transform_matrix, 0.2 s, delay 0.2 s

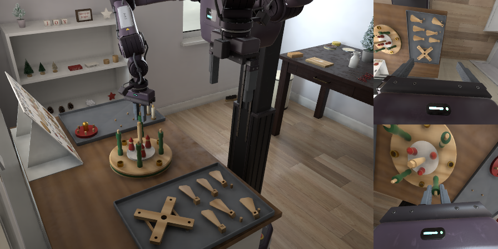R 416 -88 146, 0 0 -100, 50 -86 0, 19. L 414 400 454, 0 0 -100, 0 100 0, 110. Base. Camera 884 911 747, -49 -71 -50, -83 56 2
right matrix: 0.864 0.503 -0.001 0.416 0.503 -0.864 -0.003 -0.088 -0.002 0.002 -1.000 0.146; gripper: 0.019
left matrix: -1.000 0.000 -0.002 0.414 0.000 1.000 -0.002 0.400 0.002 -0.002 -1.000 0.454; gripper: 0.110
base: 0.000 0.000 0.000

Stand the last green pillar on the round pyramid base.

right matrix: 0.864 0.503 0.002 0.415 0.503 -0.864 -0.001 -0.088 0.001 0.002 -1.000 0.137; gripper: 0.000
left matrix: -1.000 0.000 -0.003 0.414 0.000 1.000 -0.001 0.399 0.003 -0.001 -1.000 0.454
